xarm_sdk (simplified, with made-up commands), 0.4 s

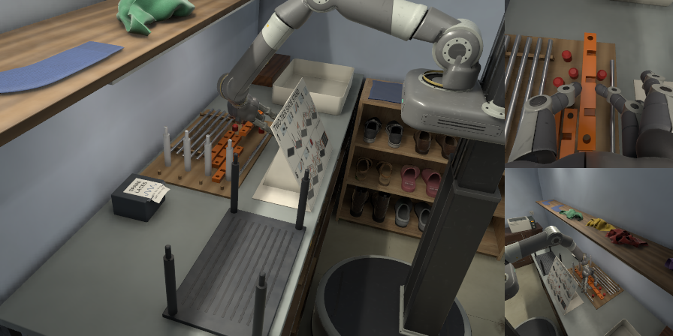R 673 -156 76, -4 -66 -75, -100 2 3, 23, tips 0 -25 176, 30 98 175, 0 21 178, -30 102 173. Base. Camera 262 1267 820, 22 -81 -54, -95 -30 5
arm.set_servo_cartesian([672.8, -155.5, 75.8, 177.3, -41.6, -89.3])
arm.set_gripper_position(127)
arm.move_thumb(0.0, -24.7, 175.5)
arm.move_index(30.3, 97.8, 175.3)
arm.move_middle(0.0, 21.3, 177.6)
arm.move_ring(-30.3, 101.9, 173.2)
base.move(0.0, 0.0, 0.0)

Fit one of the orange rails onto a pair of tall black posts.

arm.set_servo_cartesian([672.9, -148.5, 79.3, 177.3, -41.6, -88.8])
arm.set_gripper_position(39)
arm.move_thumb(0.0, -9.5, 170.4)
arm.move_index(30.3, 94.5, 176.3)
arm.move_middle(0.0, -0.8, 168.6)
arm.move_ring(-30.3, 98.8, 174.1)
base.move(-0.1, 0.0, 0.0)
